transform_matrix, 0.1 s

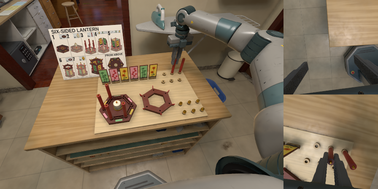R 711 -381 106, 0 0 -100, 0 -100 0, 16. L 409 442 229, 0 0 -100, 0 -100 0, 128. Base. Head -14 50. Camera 129 -18 579, 62 -16 -77, -25 -97 0
right matrix: 1.000 0.002 -0.003 0.711 0.002 -1.000 -0.002 -0.381 -0.003 0.002 -1.000 0.106; gripper: 0.016
left matrix: 1.000 0.001 -0.002 0.409 0.001 -1.000 -0.001 0.442 -0.002 0.001 -1.000 0.229; gripper: 0.128
base: 0.000 0.000 0.000
head: -0.249 0.879

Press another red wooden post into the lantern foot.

right matrix: 1.000 0.002 -0.002 0.711 0.002 -1.000 -0.001 -0.381 -0.002 0.001 -1.000 0.117; gripper: 0.000
left matrix: 1.000 0.001 -0.001 0.409 0.001 -1.000 -0.001 0.443 -0.001 0.001 -1.000 0.229
